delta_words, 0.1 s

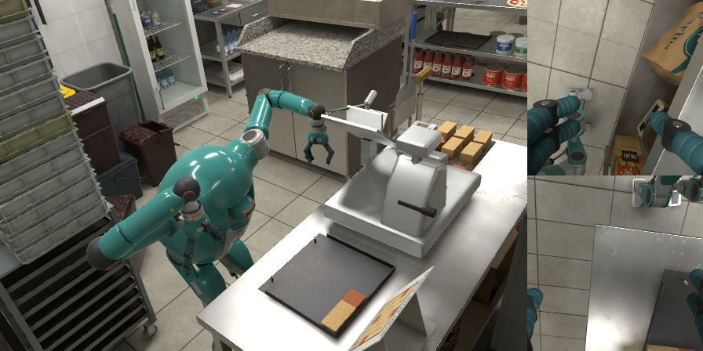R -287 929 997, 0 100 0, 52 0 86, 126, tips 0 -75 146, 12 74 147, -12 74 147. L 119 1093 1702, 0 100 0, 88 0 -48, 62, tips 0 40 145, 12 -39 146, -12 -39 147. Base. Camera 1190, -6 56 83, 99 12 0

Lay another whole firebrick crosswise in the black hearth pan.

R right 0i500500500 L right 0 open 1t500499500i500500500m500500500 B502535501
